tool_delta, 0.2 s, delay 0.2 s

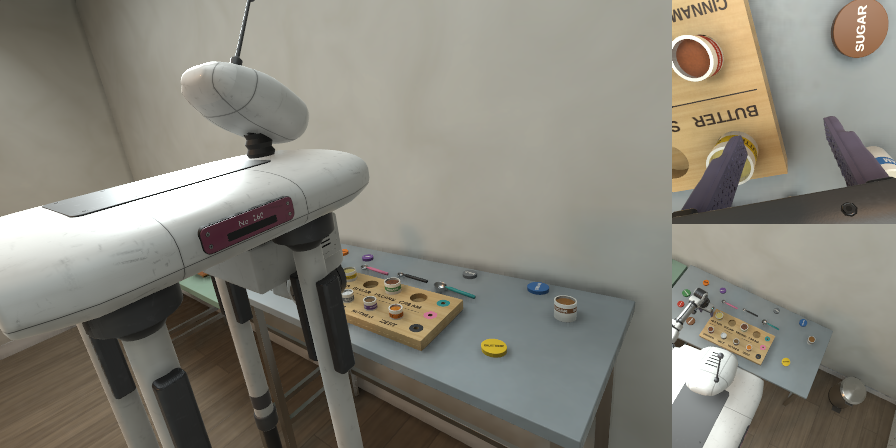R -126 543 1267, 1 100 -1, -73 1 68, 68. Base. Camera 649, -5 31 95, 99 16 0

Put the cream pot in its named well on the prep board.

R419570510500499500500
